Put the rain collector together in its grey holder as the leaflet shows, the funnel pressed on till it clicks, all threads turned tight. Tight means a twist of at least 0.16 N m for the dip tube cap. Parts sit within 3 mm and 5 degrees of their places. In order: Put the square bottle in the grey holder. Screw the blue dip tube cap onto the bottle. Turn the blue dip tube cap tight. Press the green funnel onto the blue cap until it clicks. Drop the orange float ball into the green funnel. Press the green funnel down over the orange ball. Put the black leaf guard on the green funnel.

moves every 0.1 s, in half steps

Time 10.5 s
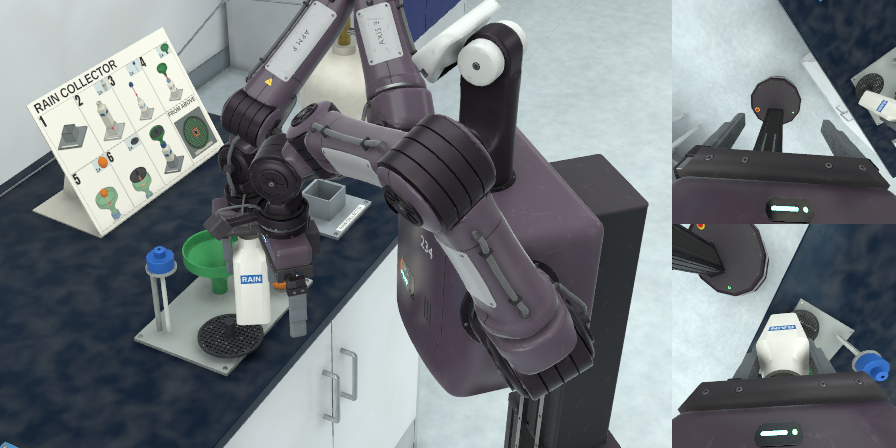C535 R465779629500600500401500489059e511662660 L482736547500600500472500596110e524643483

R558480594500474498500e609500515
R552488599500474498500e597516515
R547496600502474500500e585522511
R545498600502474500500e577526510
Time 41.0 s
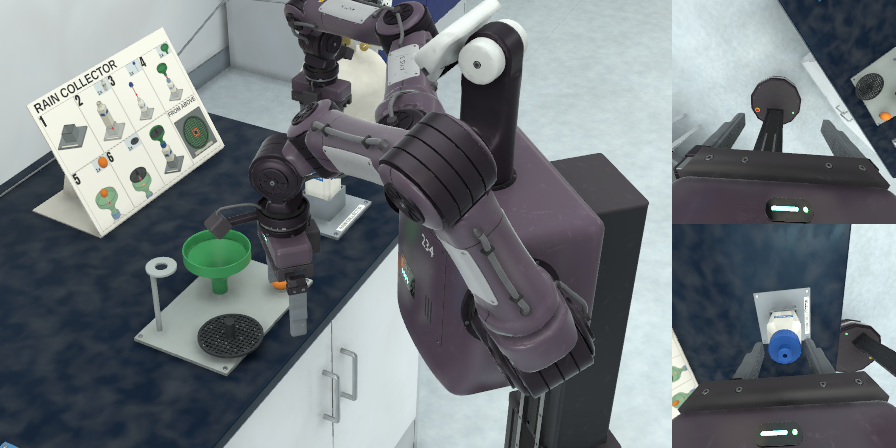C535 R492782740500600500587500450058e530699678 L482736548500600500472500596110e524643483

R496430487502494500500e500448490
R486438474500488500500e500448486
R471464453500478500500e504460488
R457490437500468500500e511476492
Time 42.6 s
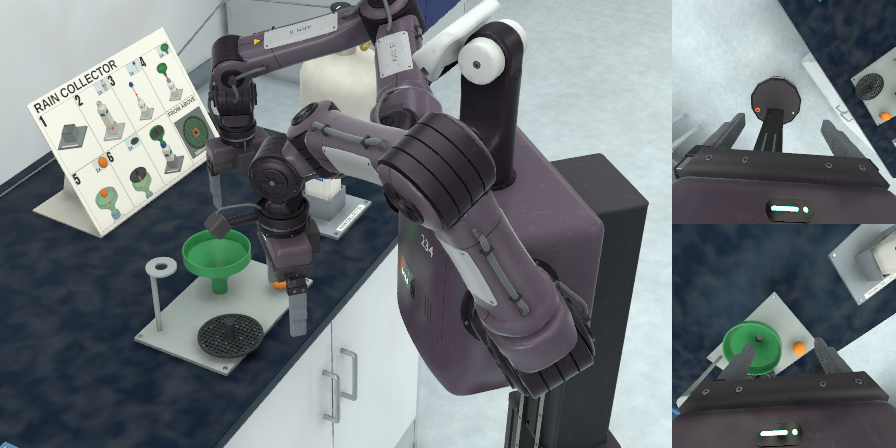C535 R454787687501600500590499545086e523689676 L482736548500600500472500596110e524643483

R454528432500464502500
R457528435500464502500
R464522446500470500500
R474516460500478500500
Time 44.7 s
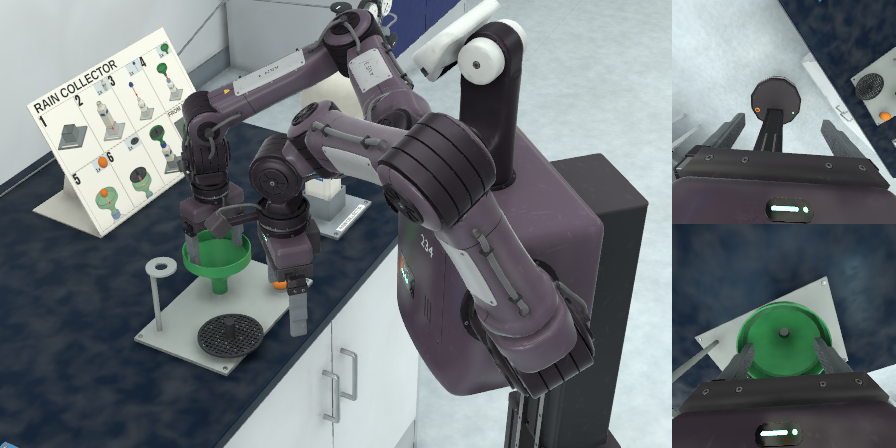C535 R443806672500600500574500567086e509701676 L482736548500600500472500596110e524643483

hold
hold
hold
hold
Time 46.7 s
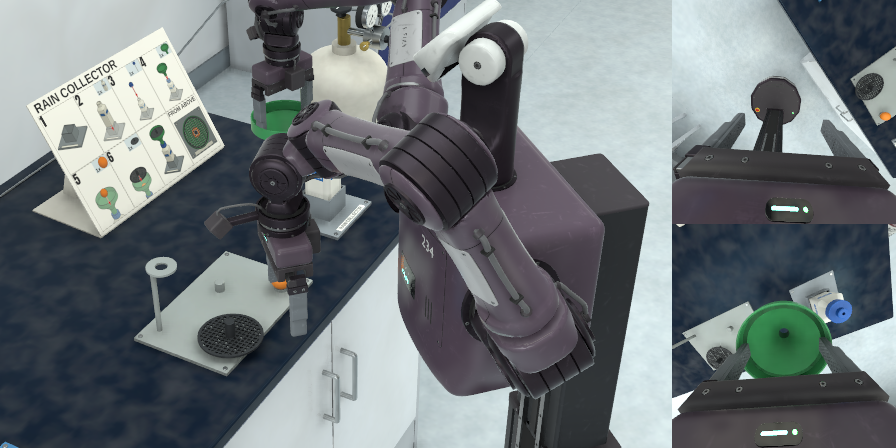C535 R476759717499600500574501567099e532671668 L482736548500600500472500596110e524643483

R561454576
R559466576
R558482572
R549494560
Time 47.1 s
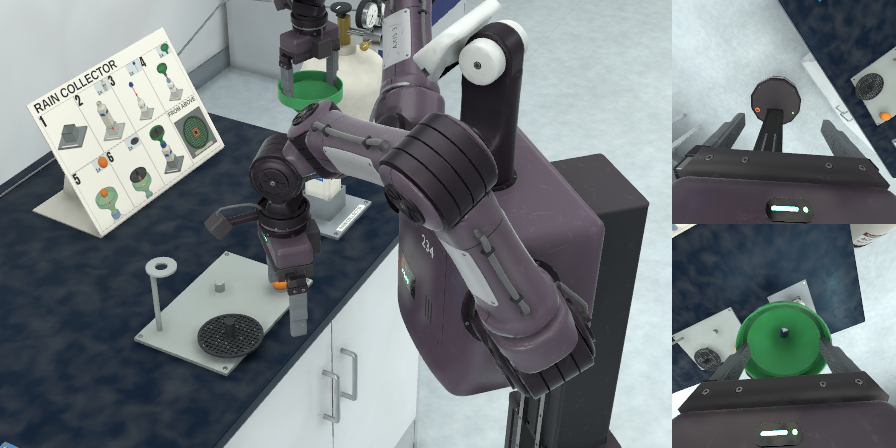C535 R489753734499600500574501567099e527670668 L482736548500600500472500596110e524644483

R536502542
R522508526
R513514510
R508512503
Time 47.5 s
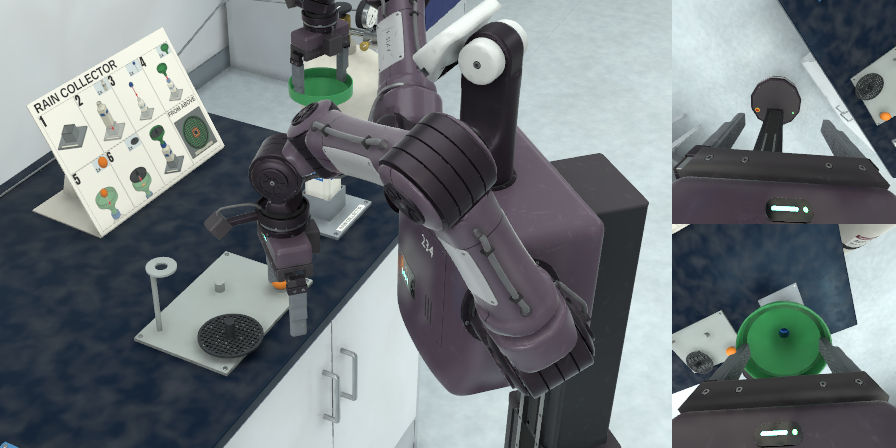C535 R492756739499600500574501567099e525673669 L482736548500600500472500596110e524644483

hold
hold
hold
R503500496
R503504496
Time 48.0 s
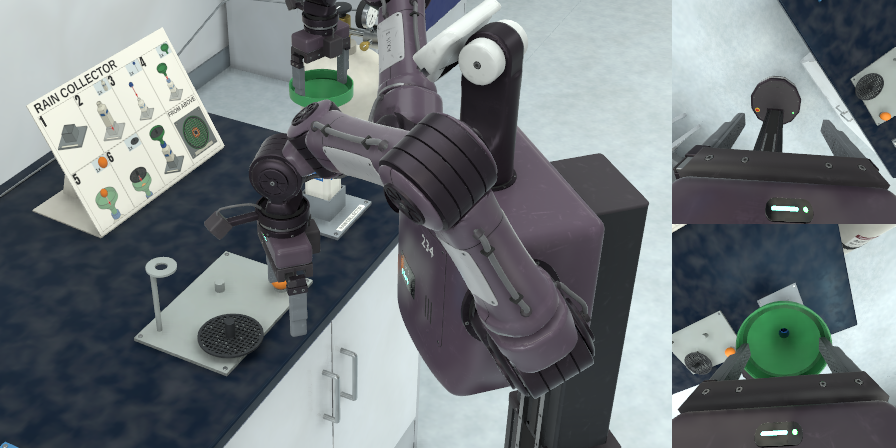C535 R492757740500600500574500567099e525674670 L482736548500600500472500596110e524644483

R505506497
R505506497
R503506496
R503508496
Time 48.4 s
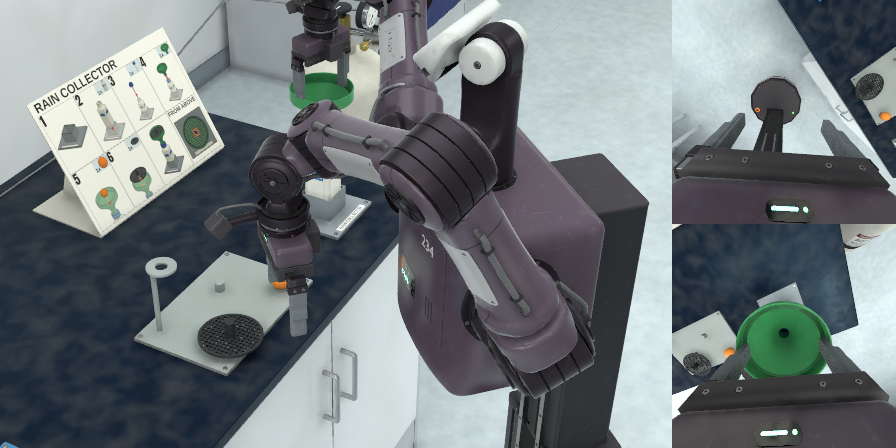C535 R492759739500600500574500567099e526675670 L482736548500600500472500596110e524644483

R502508498500500498500
R502508498
R502508498500500500500
R505508497
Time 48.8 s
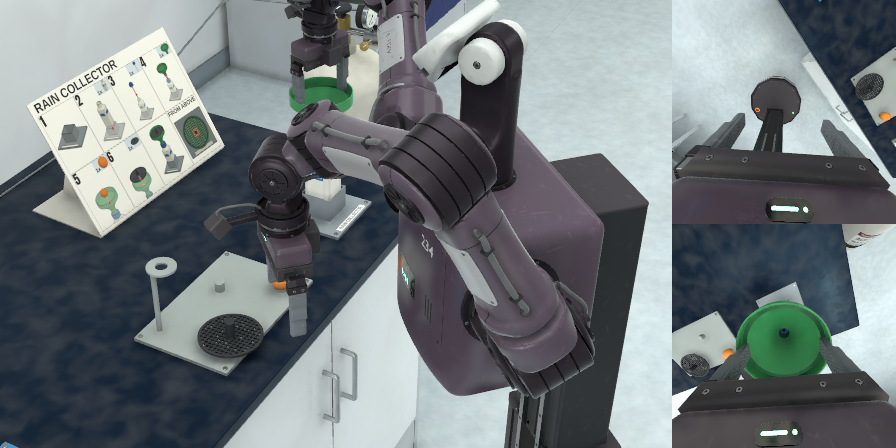C535 R492761739500600500574500567099e525676671 L482736548500600500472500596110e524644483

R505508497
R504512499
R504516499
R502520498
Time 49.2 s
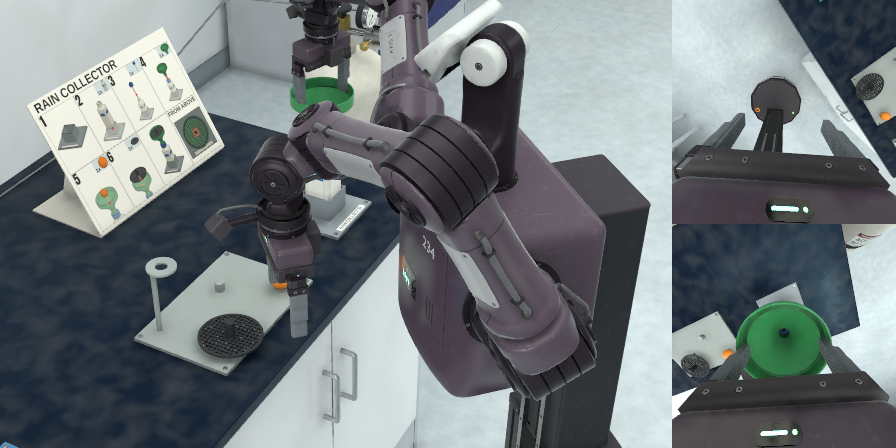C535 R493761739499600500574500567099e526676671 L482736547500600500472500596110e524643483

R502522498
hold
hold
hold
R502512498
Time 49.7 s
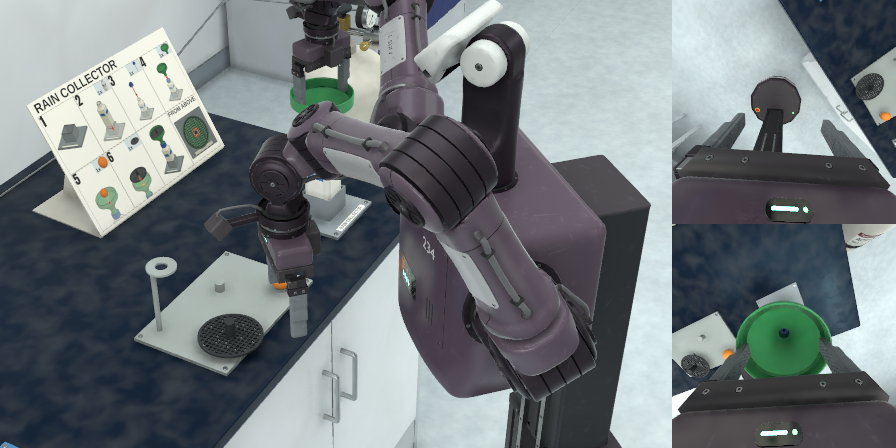C535 R493761739499600500574500567099e525677671 L482736547500600500472500596110e524644484

R502502498
R502494498
R503488496
R505486495
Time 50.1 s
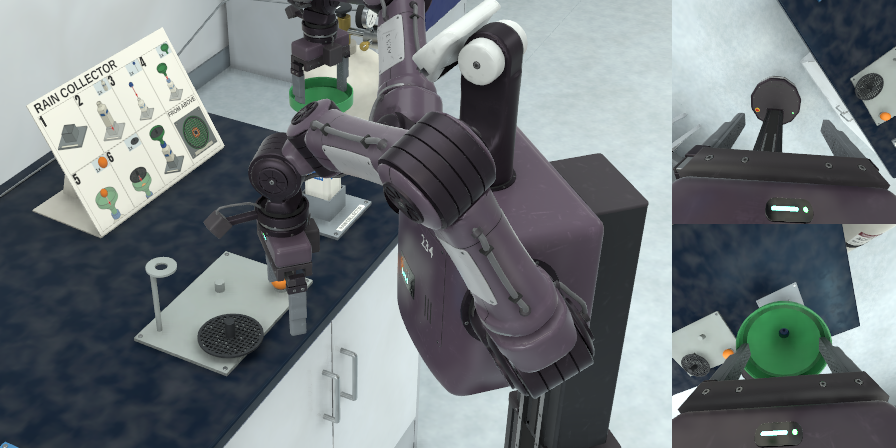C535 R492761740500600499574500567099e525676671 L482736548500600500472500596110e524644483

hold
R505494497
hold
hold
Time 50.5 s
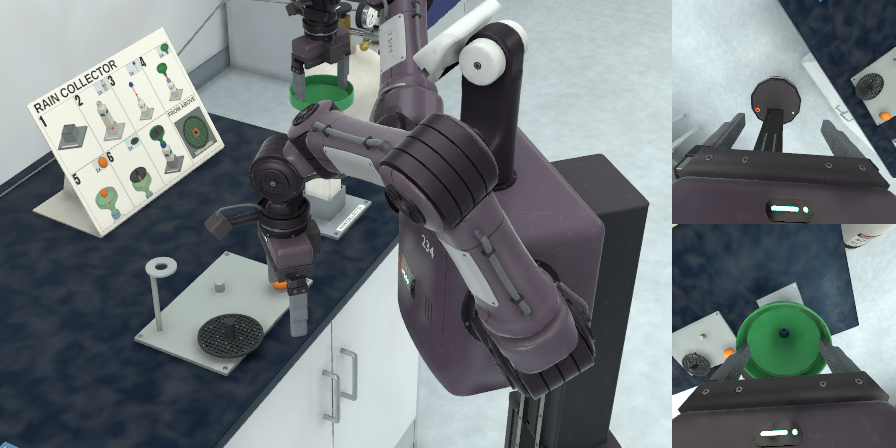C535 R492760739500600500574500567099e526675670 L482736548500600500472500596110e524644483

R502502498
R505506497
R505504497
R505500497
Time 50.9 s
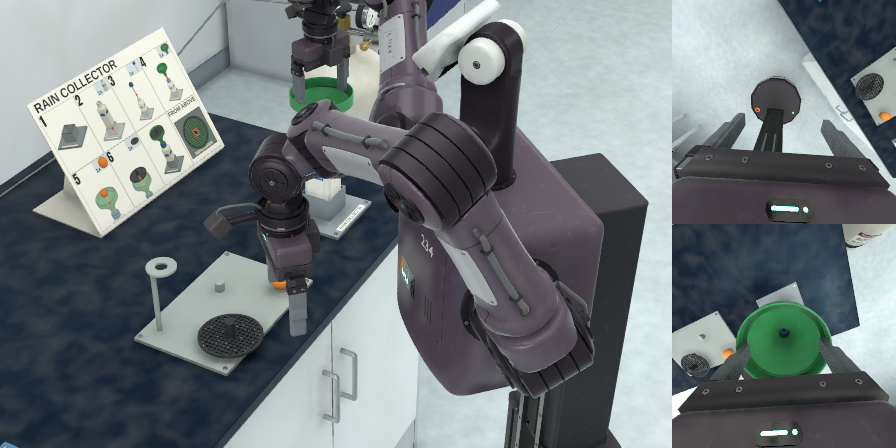C535 R492761739500600500574500567099e526676671 L482736548500600500472500596110e524644483

hold
hold
R502498498500500500492
hold
hold
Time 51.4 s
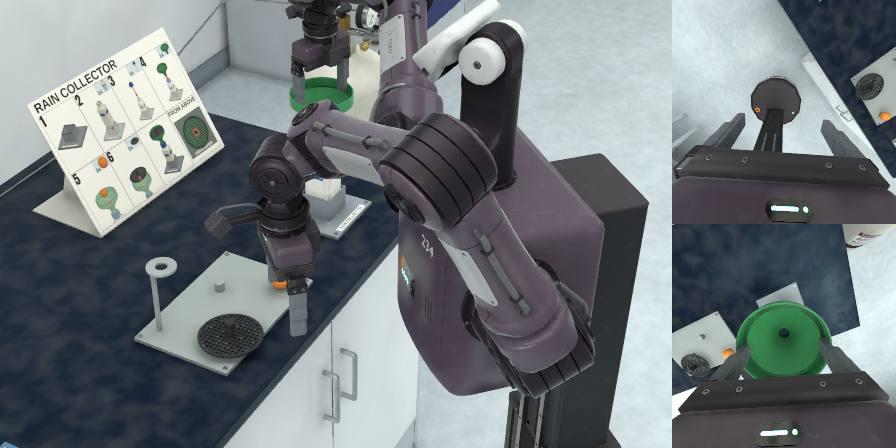C535 R492761739500600500574500567097e526676671 L482736548500600500472500596110e524644483

hold
R505498497
hold
hold
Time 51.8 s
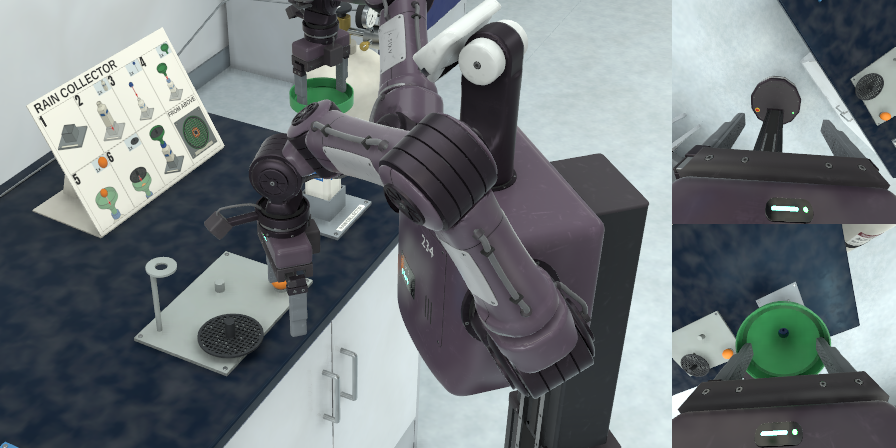C535 R493761739500600500574500567091e526676671 L482736548500600500472500596110e524644483

R503494496500500500469
R501470494
R498446486
R489452454
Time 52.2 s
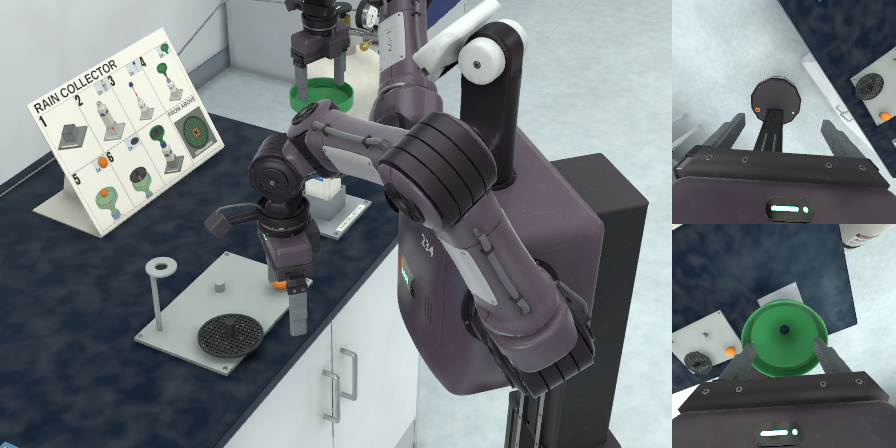C535 R492755738500600500574500567077e526673669 L482736548500600500472500596110e524644483

R478474418e544464476
R475490401e552472478
R473502399
R474520403
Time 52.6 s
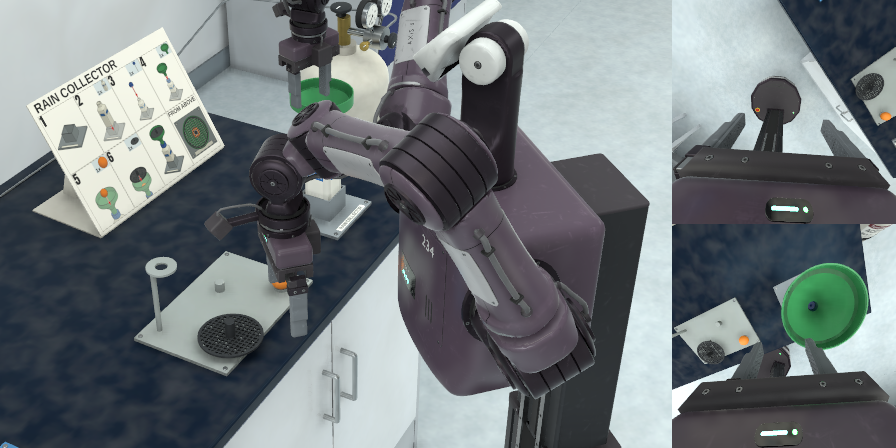C535 R486752719500600500574500567060e537667664 L482736547500600500472500596110e524643483

R474538409
R477560424
R482576434
R485582439
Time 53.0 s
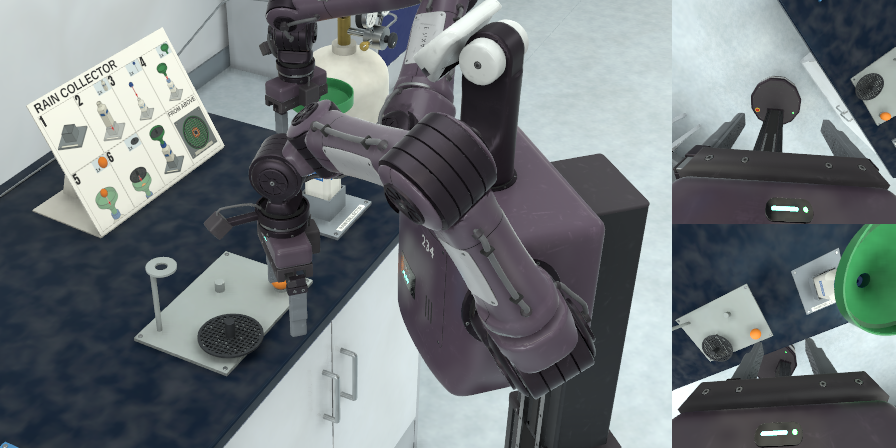C535 R481765702500600500574500567060e543672666 L482736548500600500472500596110e524643483

R487584439
R487584441
R485584441
R484586443
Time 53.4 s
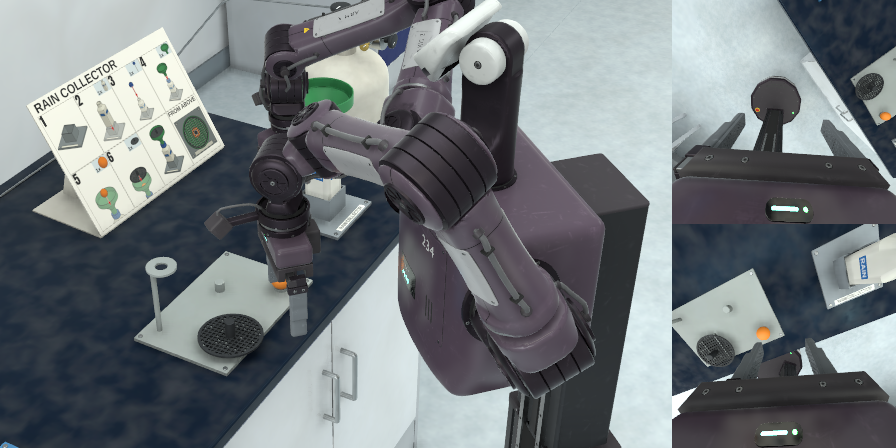C535 R477784689500600500574500567060e541679670 L482736548500600500472500596110e524643483

R486584443
R486580445
R488574448
R490558458
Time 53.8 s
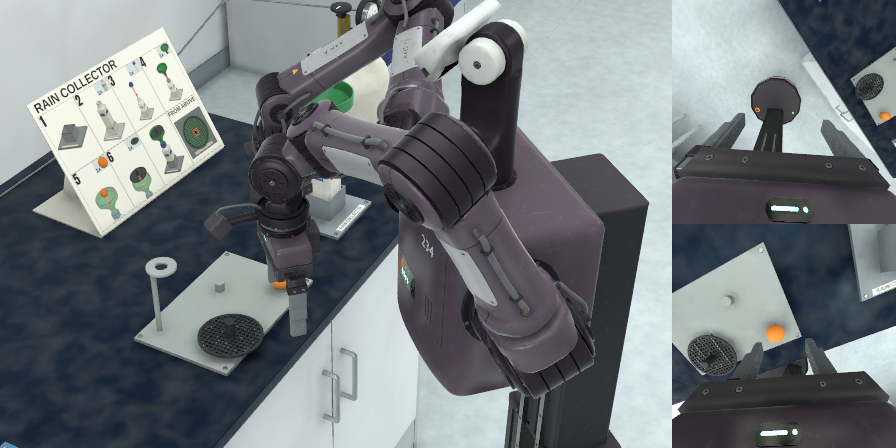C535 R474800678500600500574500567060e533687675 L482736548500600500472500596110e524643483

R494542471
R498520484
hold
R502498498
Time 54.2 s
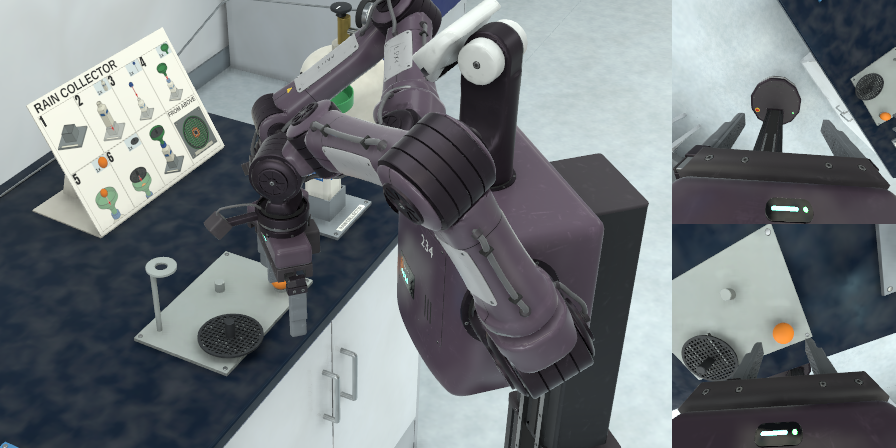C535 R473808673500600500574500567060e529689676 L482736548500600500472500596110e524643483

hold
R502502498
R500522498
R500542498
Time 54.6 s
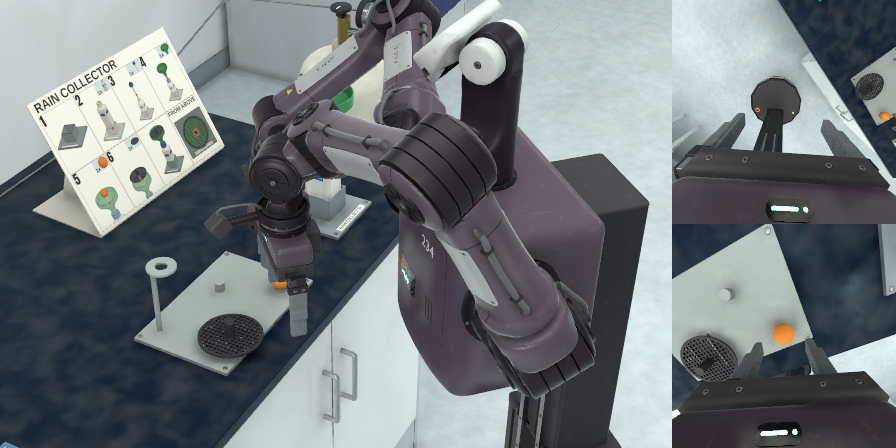C535 R473810673500600500574500567060e528690676 L482736548500600500472500596110e524643483

R502548500
R502544500
R502534498
R502524498
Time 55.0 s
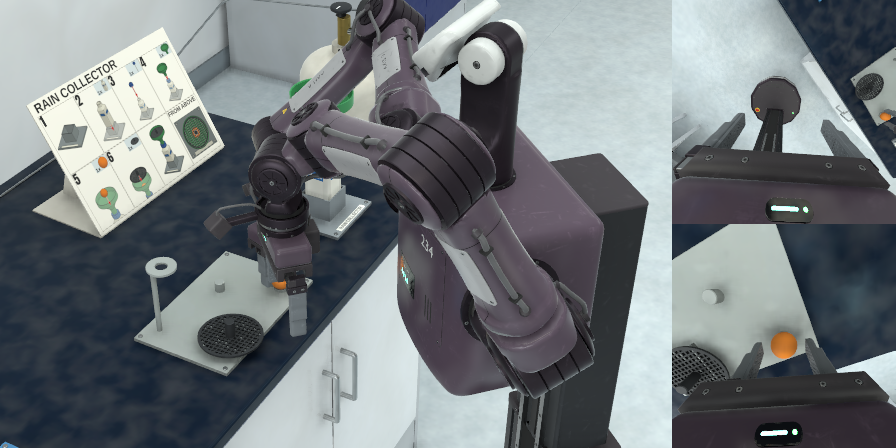C535 R473820673500600500574500567060e522694677 L482736548500600500472500596110e524643483

R502512498
hold
hold
R502498498502500500472
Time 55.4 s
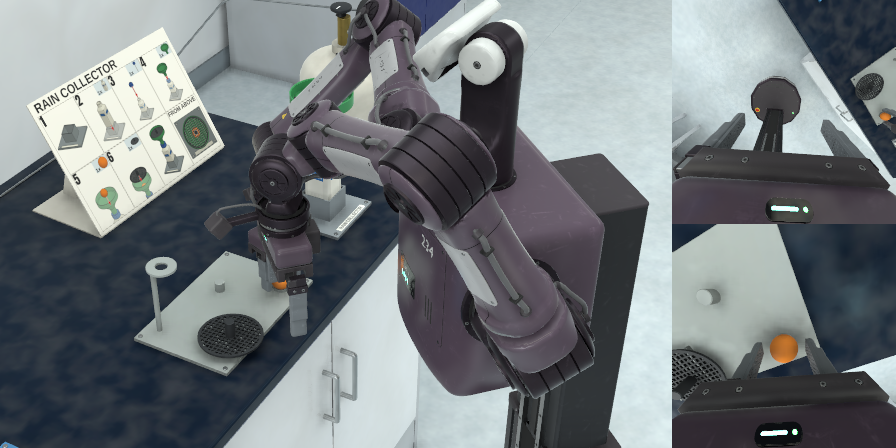C535 R473822673500600500574500567060e521695677 L482736548500600500472500596110e524643483

hold
hold
hold
hold
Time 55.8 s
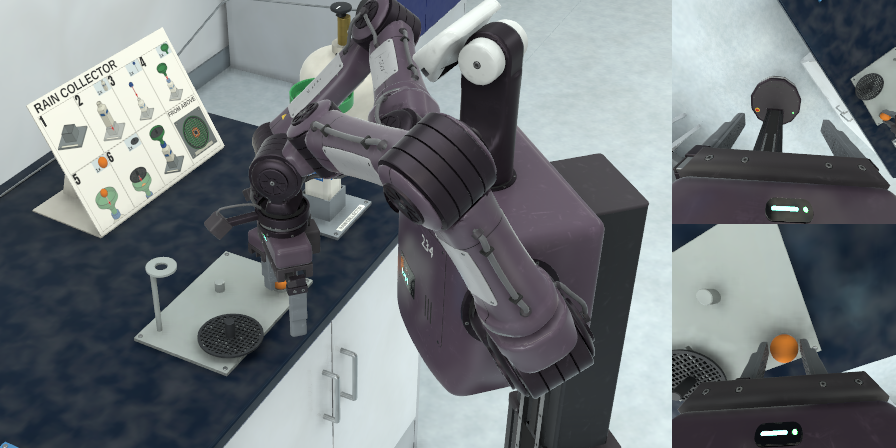C535 R473822673500600500574500567039e521695677 L482736548500600500472500596110e524643483

hold
hold
hold
R502494500
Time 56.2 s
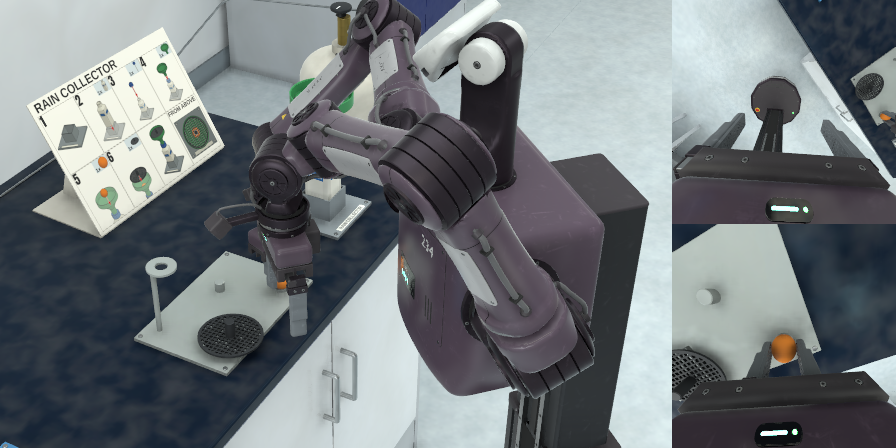C535 R473822673500600500574500567034e521695677 L482736548500600500472500596110e524643483

R504470501
R504440503
R508418515
R514408530
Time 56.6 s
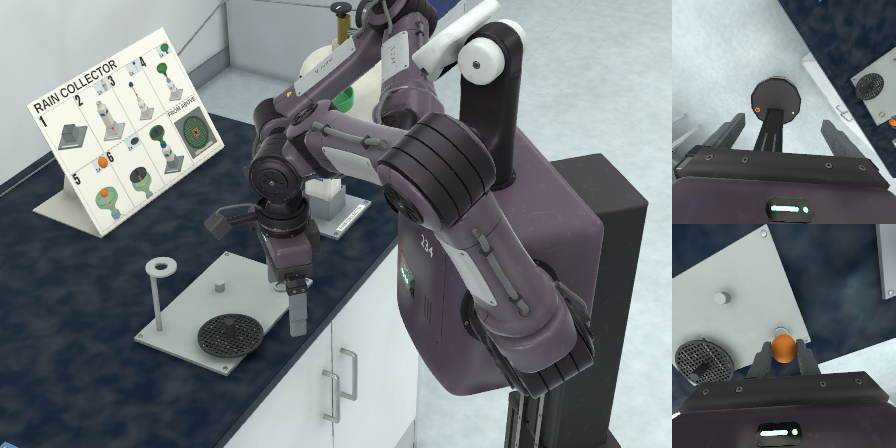C535 R473808676500600501574500567034e528690676 L482736548500600500472500596110e524643483

R516406543
R517408549498500500500
R516410551
R517410549e533472481
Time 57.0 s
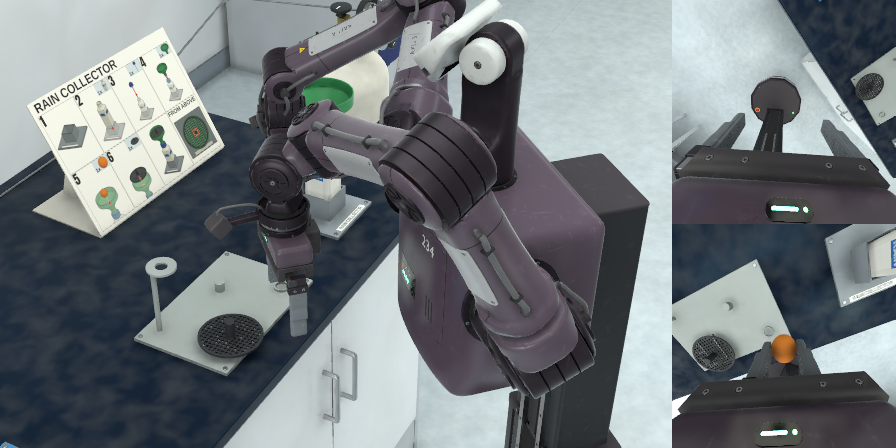C535 R477788687500600500574500567034e538680672 L482736548500600500472500596110e524643483

R517410549
R519408549
R519408549
R519410549
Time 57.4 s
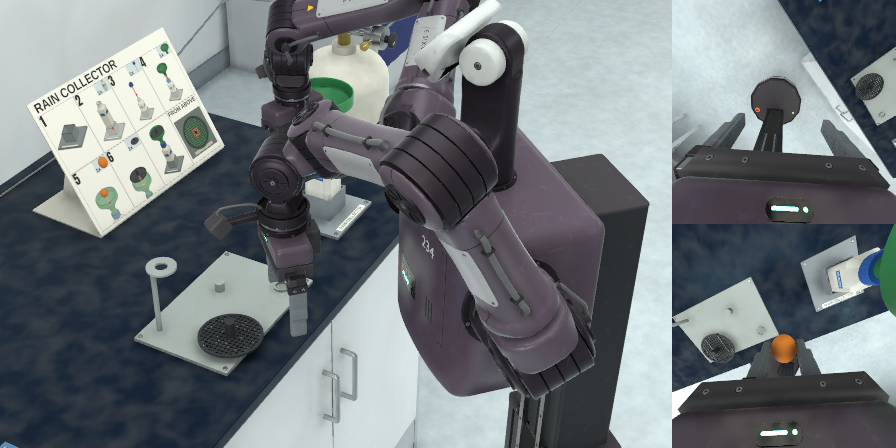C535 R480768698500600500574500567034e544674667 L482736548500600500472500596110e524644483

R518410551
R518414555
R522426566
R526442579
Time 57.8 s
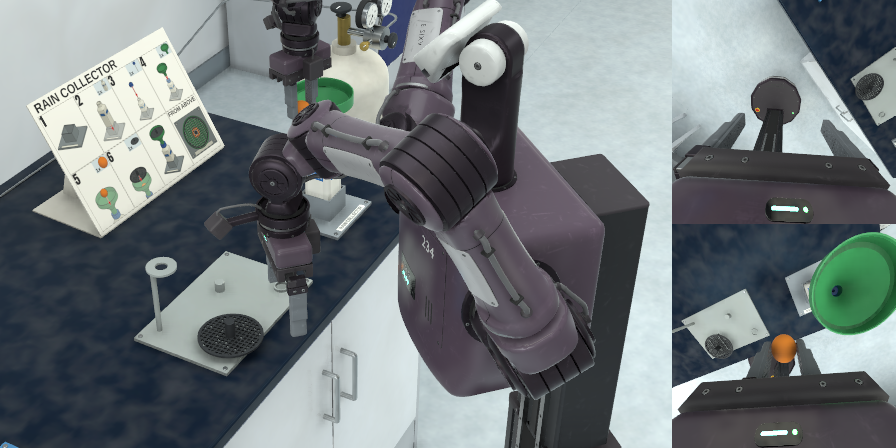C535 R484751712500600500574500567034e541667663 L482736548500600500472500596110e524644483

R531466590
R532486594
R532502596
R530516592
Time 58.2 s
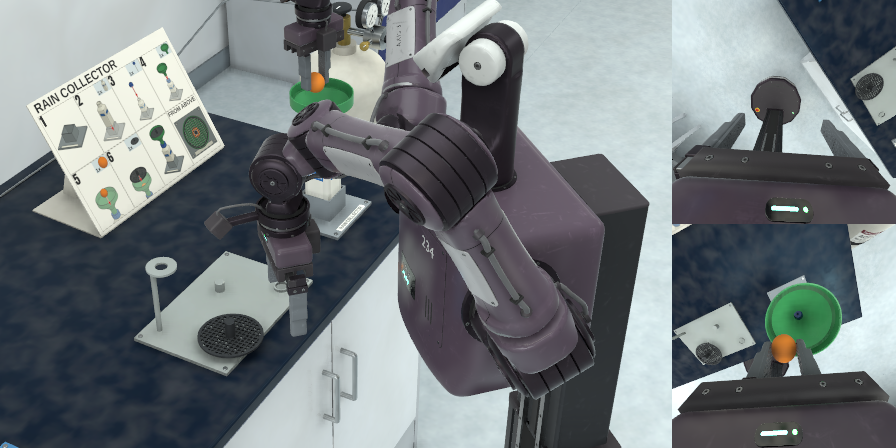C535 R490749733500600499574501567034e529668666 L482736548500600500472500596110e524644483

R523544562
R514568530
R507566509
R504550499
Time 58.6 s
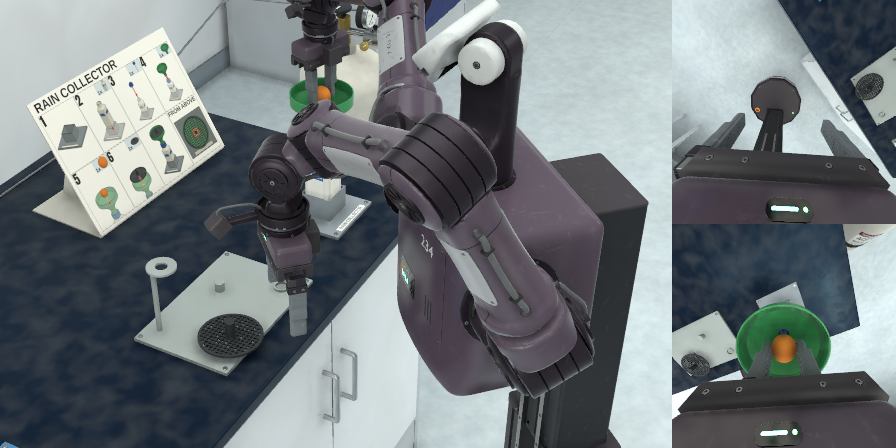C535 R492762740500600499574500567034e525677671 L482736548500600500472500596110e524644483

R503536496
R503528496
R502516498
hold
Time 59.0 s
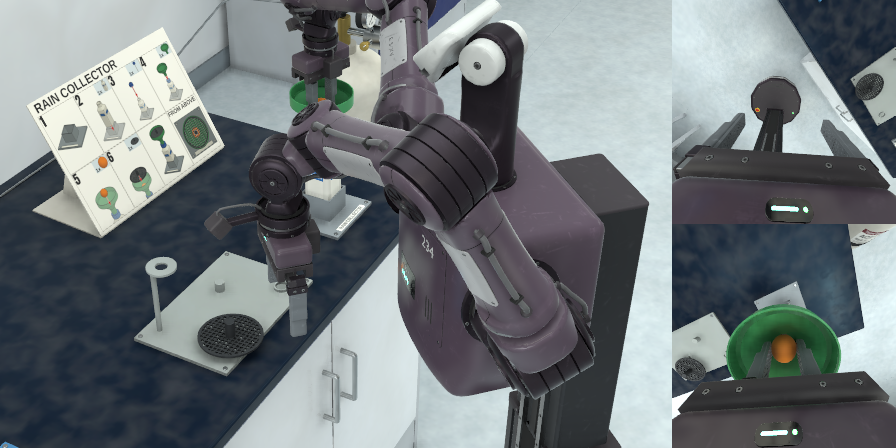C535 R492768739500600500574500567034e526680672 L482736548500600500472500596110e524644483

hold
hold
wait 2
R502498498500500500509
hold
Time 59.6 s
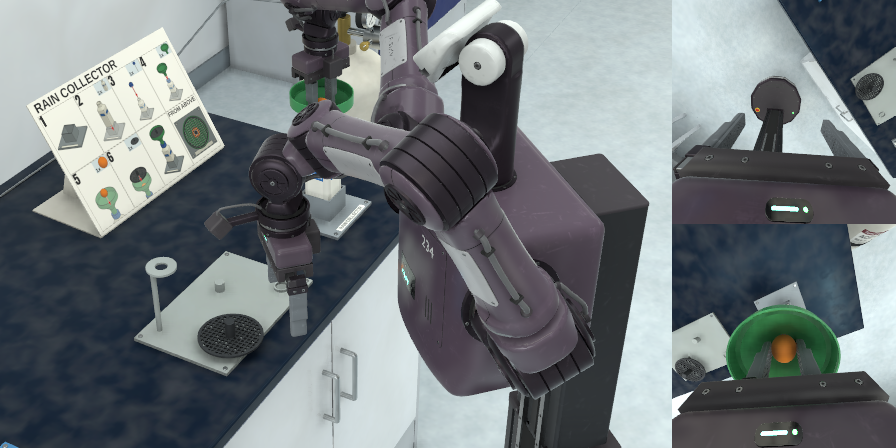C535 R492767740500600500574500567034e526680672 L482736548500600500472500596110e524644483

hold
hold
hold
hold
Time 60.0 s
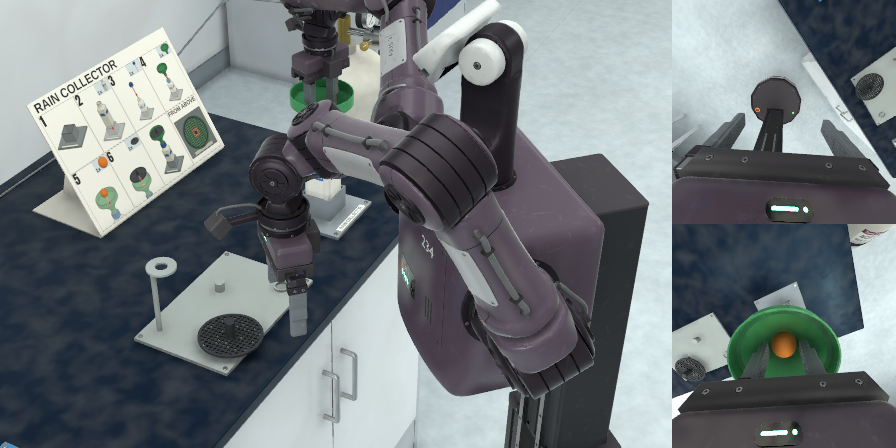C535 R492767740500600500574500567043e526680672 L482736548500600500472500596110e524644483

hold
R505468497
R503438494
R495424477500498500500
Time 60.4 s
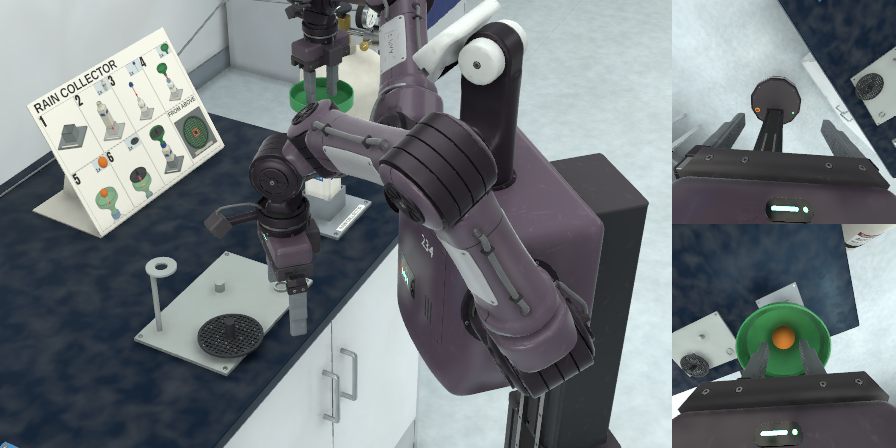C535 R492761740500600500574500567043e526676671 L482736548500600500472500596110e524644483

R485428453500496500500e510452473
R475456427500492500500e530458474
R468488408500490500500e543476480
R464508403500490502500e542490488
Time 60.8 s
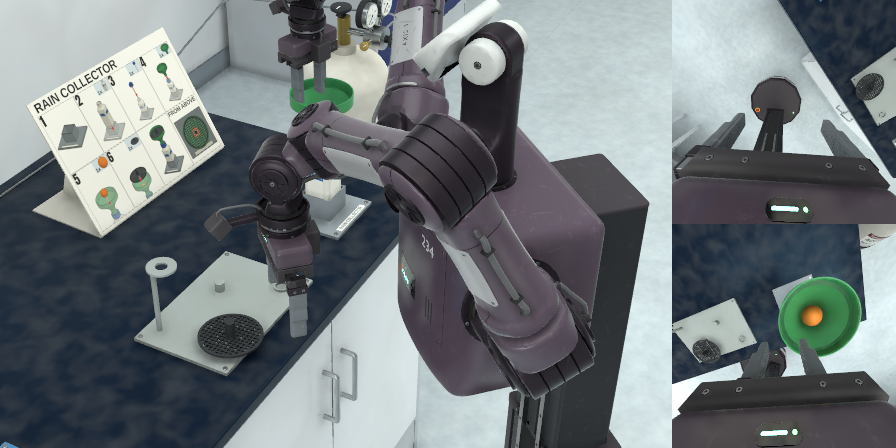C535 R486752722500600501570499572043e533668665 L482736548500600500472500596110e524643483

R464514405500490502500
R466526408498490500500
R468536408498490500500
R467544412498490502500
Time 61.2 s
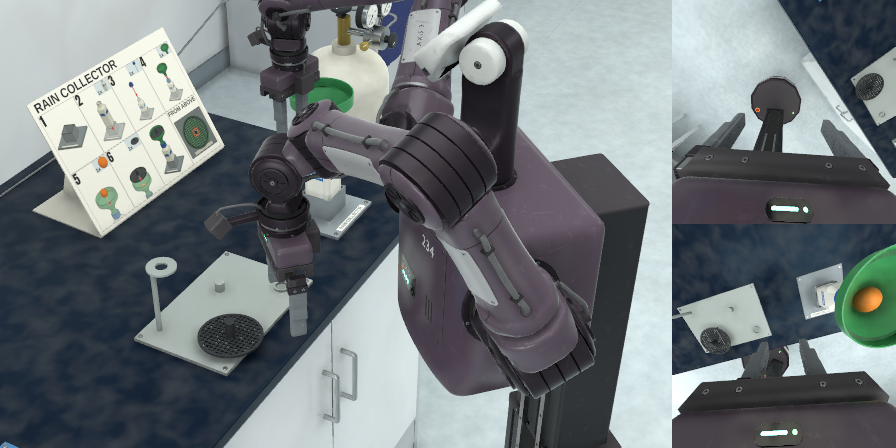C535 R478759702500600500564500577043e540668665 L482736548500600500472500596110e524643483

R467550414500490502500
R468554416500490500500
R470552417500490500500
R470552417500490500500
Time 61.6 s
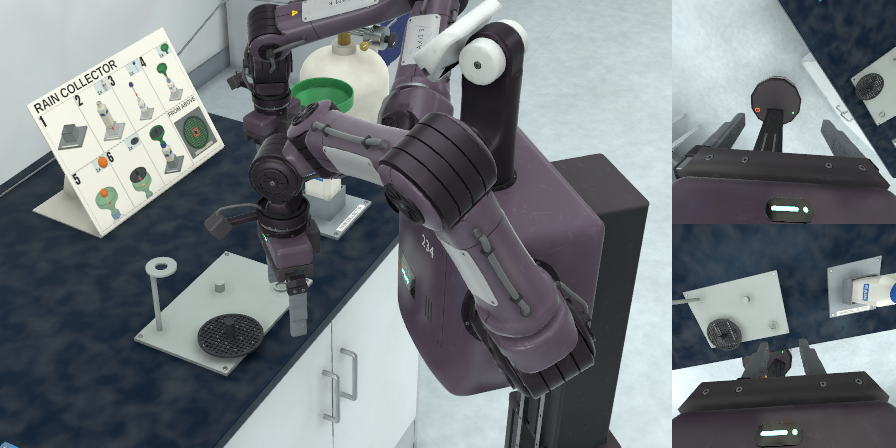C535 R470771684500600501558499582043e539674668 L482736548500600500472500596110e524643483

R470554417498490500500
R470554417498490502500
R470552417500490502500
R470552417500490500500
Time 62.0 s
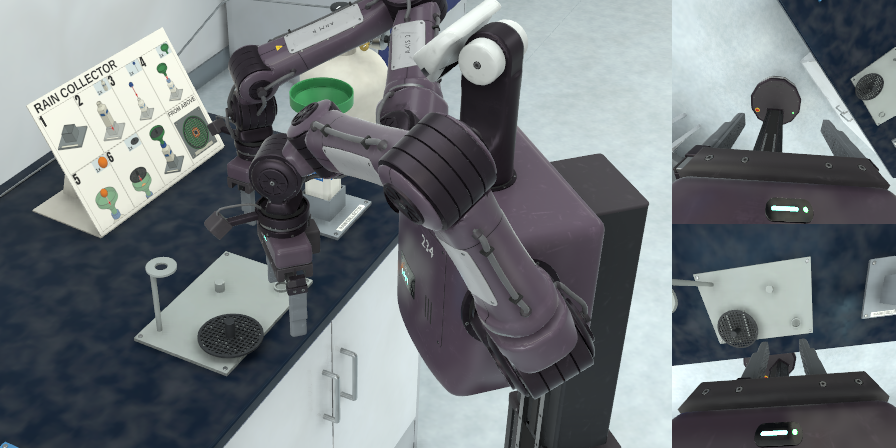C535 R463783666500600500551500586043e532680672 L482736548500600500472500596110e524643483

R470552417500490500500
R470554417500490500500
R470552419500490502500
R470550420500490502500
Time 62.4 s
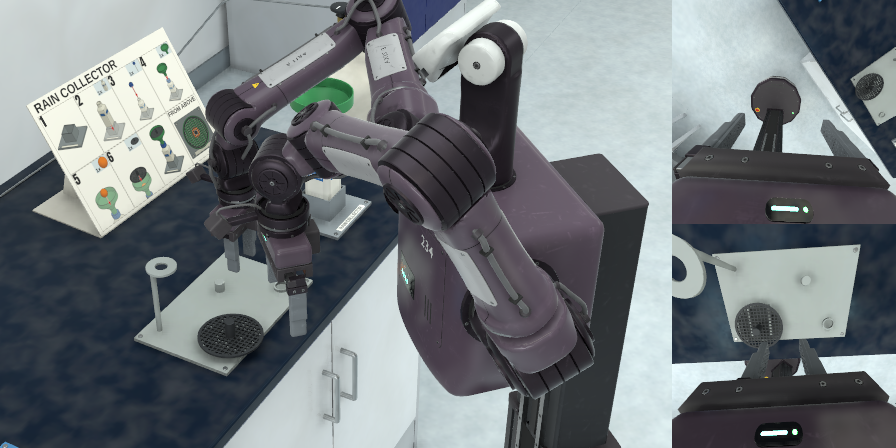C535 R456795648500600500545500589043e518691676 L482736548500600500472500596110e524643483

R473546425500490500500
R479538438500492500500
R487526455
R494512475500498502500
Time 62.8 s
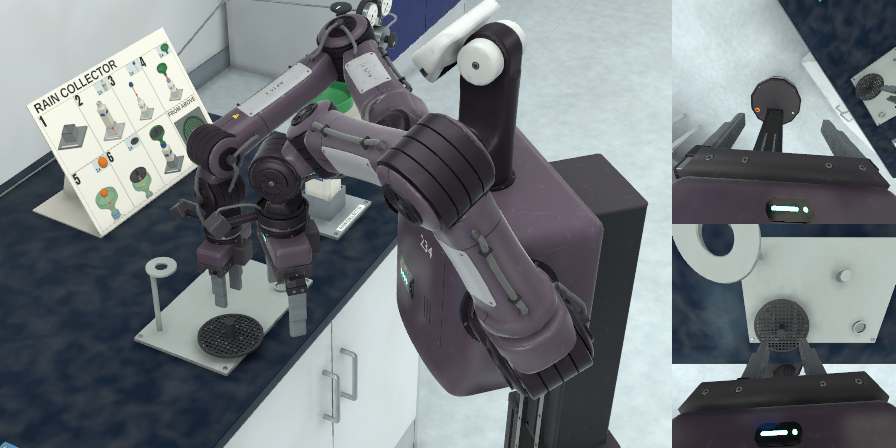C535 R451803636500600500541500591043e506703676 L482736548500600500472500596110e524643483

hold
R504498499
hold
R502504498
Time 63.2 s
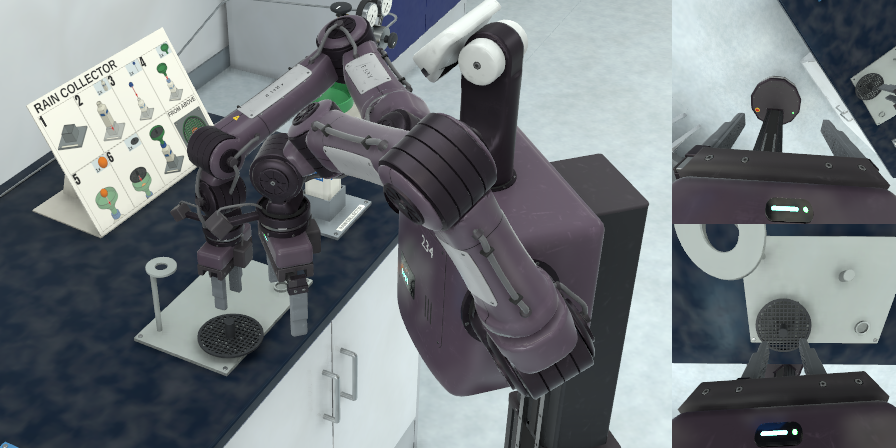C535 R452803636500600500540500592043e506704676 L482736548500600500472500596110e524643483

R500528498
R500552498
R500560498
R502556500
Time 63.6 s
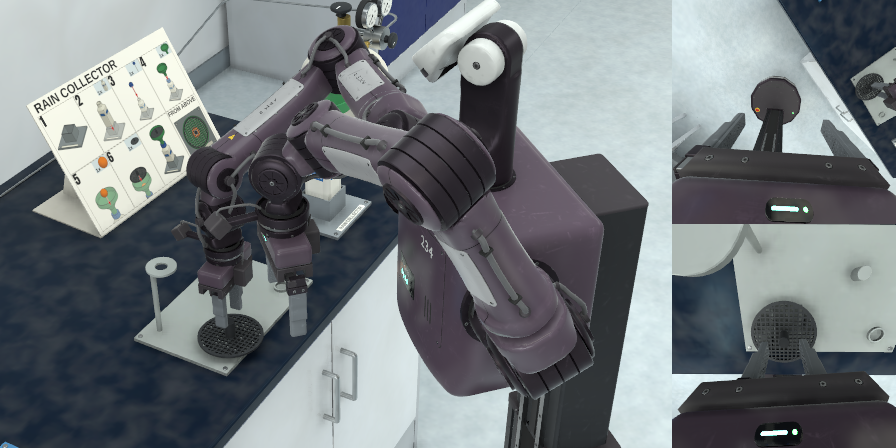C535 R451814635500600500540500592043e503708675 L482736548500600500472500596110e524643483

R502544498
R504532499
R504514499
R502502498
